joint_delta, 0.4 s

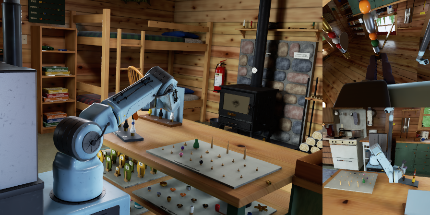R joints -8 65 32 62 -3 136 10, 511 353 156, -86 51 1, -51 -86 0, 11. Torso joints 465. Base. Camera -427 -871 432, 67 72 -19, 74 -67 6

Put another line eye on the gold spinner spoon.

R500502500499499499499489 B500500500
